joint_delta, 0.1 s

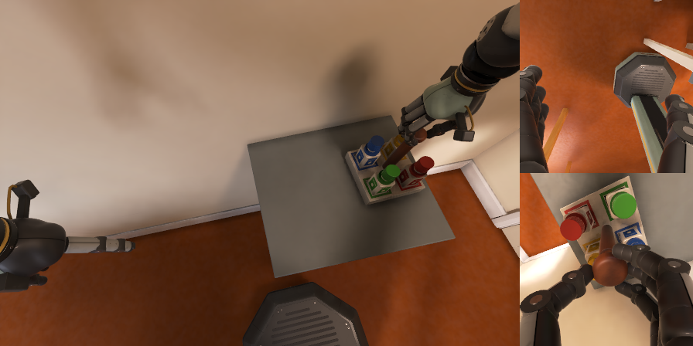R joints 132 47 -131 104 -75 24 67, 523 -322 224, 1 1 -100, 30 95 1, 32, tips 0 -22 144, 23 15 145, 0 28 147, -23 16 145. L joints -10 132 15 123 -65 34 -130, 411 380 278, 0 0 -100, 0 -100 0, 126, tips 0 76 145, 23 -74 147, 0 -74 147, -23 -74 147. Torso joints 691. Base. Camera 295 65 707, 41 -4 -91, -22 -97 -6

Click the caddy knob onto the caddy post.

R500502499500500499498485t500517494i500495498m500482495r500494498 B500500500
